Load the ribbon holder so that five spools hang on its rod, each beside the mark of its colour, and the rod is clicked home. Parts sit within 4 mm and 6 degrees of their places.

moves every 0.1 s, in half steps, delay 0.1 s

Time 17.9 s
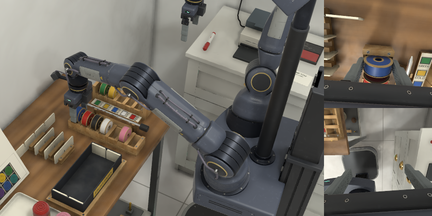C543 R548783663500600500538500593110e624715644 L452839604499600500545500589057e505753552

L521408512
L550424537
L575454558
L592482571
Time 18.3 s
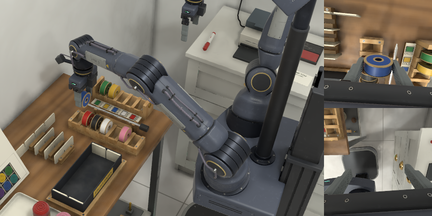C543 R548783663500600500538500593110e624715644 L459824609499600500545500589057e510746552

L594494571
L594500571501500497500
L594504571
L585524563e520508538
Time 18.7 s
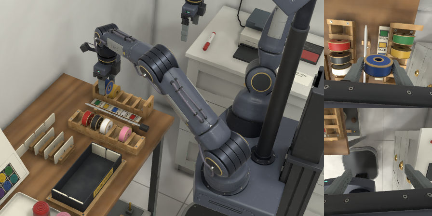C543 R548783663500600500538500593110e624715644 L480823626500600500545500589057e519741562

L572544553
L543552530
L516544512
L504526499
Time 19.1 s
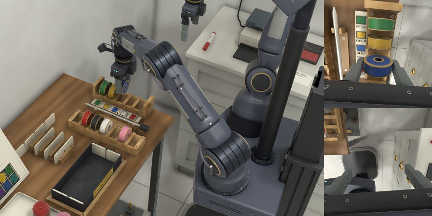C543 R548783663500600500538500593110e624716644 L490831634500600500545500589057e521744567

hold
hold
hold
L499502498
L499506498
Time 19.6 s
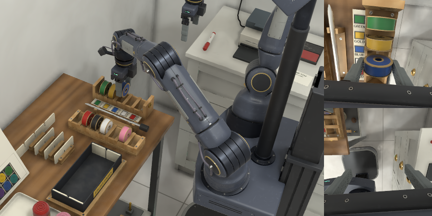C543 R548783663500600500538500593110e624716644 L490834634500600500545500589057e520745568

L499518498
L501528497
L501530497
L501524497500500500513
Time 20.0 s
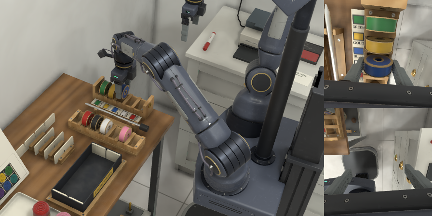C543 R548783663500600500538500593110e624716644 L490837634500600500545500589057e520746568

L501512497
hold
hold
hold
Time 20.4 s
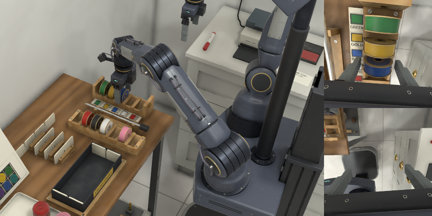C543 R548783663500600500538500593110e624716644 L490841634500600500545500589070e519748569

hold
L501482497
L500462494
L495434477
L487424454
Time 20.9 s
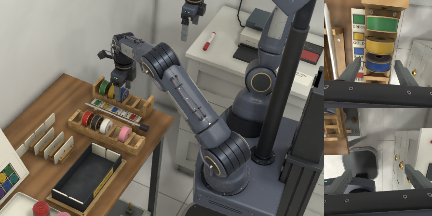C543 R548783663500600500538500593110e624716644 L490836633500600500545500589070e520746568

L477440421
L472470400
L467490385
L468496386
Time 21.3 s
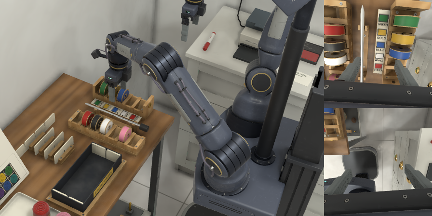C543 R548783663500600500538500593110e624716644 L484826614500600500545500589070e520735552

L468502388
L470508394
L479516423
L489520453
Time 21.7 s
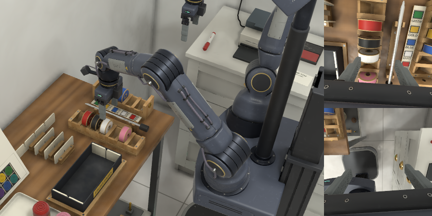C543 R548783663500600500538500593110e624716644 L479827595500600500545499589070e520731540

L498514480
L498504494
hold
hold
L502516499501500502500
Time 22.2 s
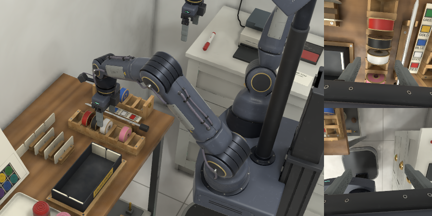C543 R548783663500600500538500593110e624716644 L477830591500600500545500589070e519731537

L502532499
L504546499
L502544499
L501534497
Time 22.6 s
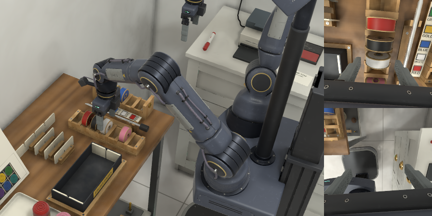C543 R548783663500600500538500593110e624716644 L478837591500600500545500589070e516734540

L501520497500500500483
hold
L502504499
hold
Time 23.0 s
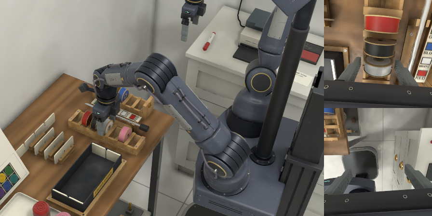C543 R548783663500600500538500593110e624716644 L478841591500600500545500589069e516735541

hold
hold
L502500499500500500495
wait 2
L502482499
L503460503
L513434521
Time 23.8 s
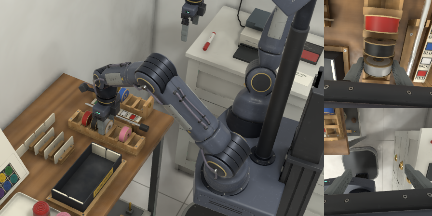C543 R548783663500600500538500593110e624716644 L478839591500600500545500589057e517734540

L527422544
L542442573e519492527
L552472590
L557494599
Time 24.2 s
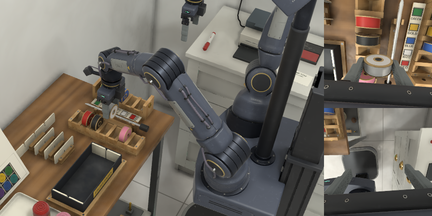C543 R548783663500600500538500593110e624716644 L483827600500600501545500589057e521731542

L558498603
L558510601
L553524592
L534534560
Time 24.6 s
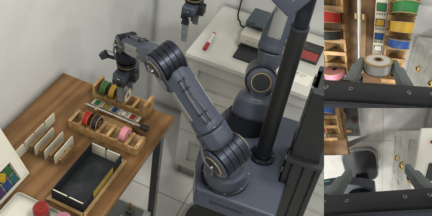C543 R548783663500600500538500593110e624716644 L494827621500600500545500589057e523735556

L517536528
L504522505
L502508499
hold
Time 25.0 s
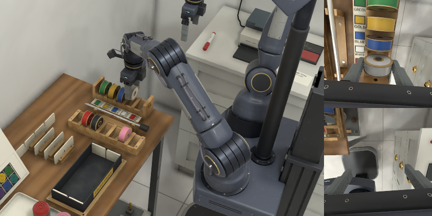C543 R548783663500600500538500593110e624716644 L499833630500600500545500589057e524739564

hold
L501502496
L501508496
L501518496
L501528497
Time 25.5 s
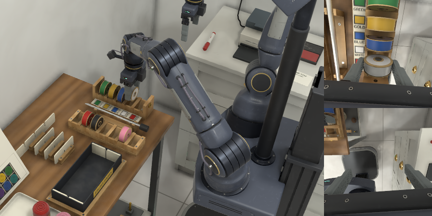C543 R548783663500600500538500593110e624716644 L499834630500600500545500589057e524739564

L501530497
L499524498500500500513
L499514498
hold
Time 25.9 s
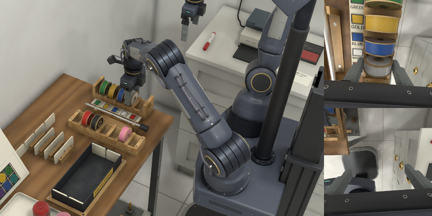C543 R548783663500600500538500593110e624716644 L499840629500600500545500589057e523742566

hold
hold
hold
hold
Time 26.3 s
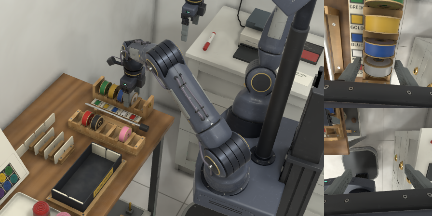C543 R548783663500600500538500593110e624716644 L499841629500600500545500589070e522742566

hold
L502480499
L501458497
L496428493
L485410486
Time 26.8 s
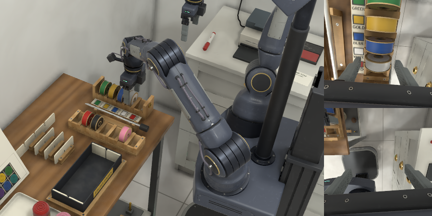C543 R548783663500600500538500593110e624716644 L499836629500600500545500589070e523740565

L460418467
L434446446
L417474430
L408488424
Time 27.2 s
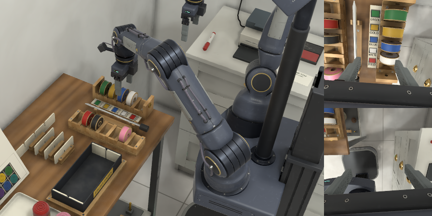C543 R548783663500600500538500593110e624716644 L489821622500600500545500589070e523735557

L408498424
L409502426
L415518431
L425534438
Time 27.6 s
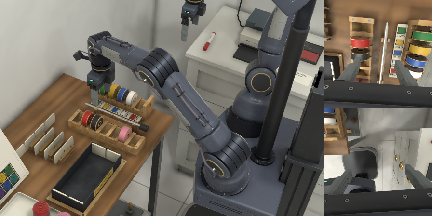C543 R548783663500600500538500593110e624716644 L470821607500600500545500589070e517737549

L451542459e468528485
L479538481
L496524495
hold
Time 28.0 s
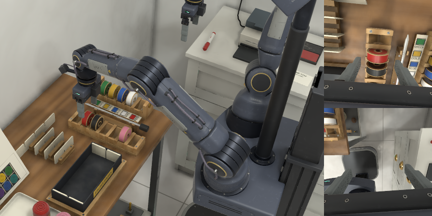C543 R548783663500600500538500593110e624716644 L461829600500600500545500589070e511742546

hold
hold
L502516499
L504532499
L504546499
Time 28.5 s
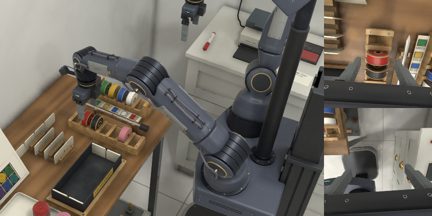C543 R548783663500600500538500593110e624716644 L461832600500600500545500589070e510743546

L502544499
L501534497
L501520497500500500483
L499508498
